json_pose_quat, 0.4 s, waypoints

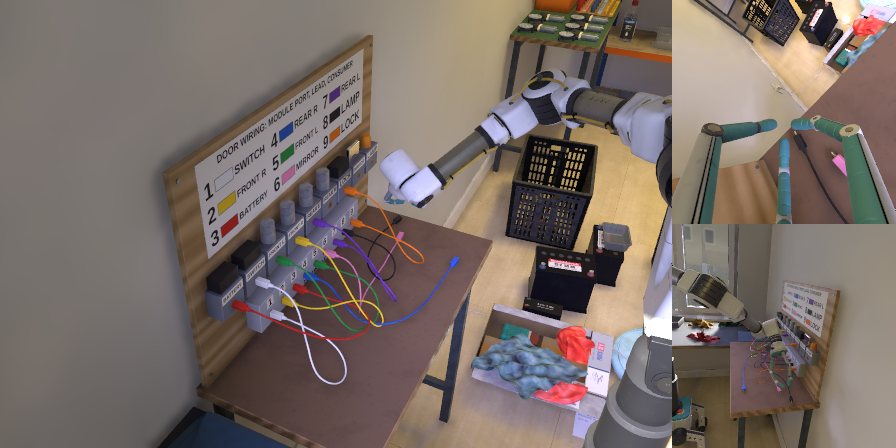R 595 -558 90, 6 -69 -72, -7 71 -70, 23, tips 0 -18 199, 15 9 199, -16 9 199. Base. Camera 268 869 1025, 29 -76 -58, -93 -36 0
{"arm": {"position": [0.595, -0.558, 0.090], "rotation": [0.016, -0.046, 0.926, -0.375], "gripper": 0.023, "thumb": [0.000, -0.018, 0.199], "index": [0.015, 0.009, 0.199], "middle": [-0.016, 0.009, 0.199]}, "base": [0.000, 0.000, 0.000]}

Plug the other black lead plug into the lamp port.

{"arm": {"position": [0.626, -0.555, 0.020], "rotation": [0.013, -0.036, 0.926, -0.375], "gripper": 0.022, "middle": [-0.016, 0.010, 0.199]}}
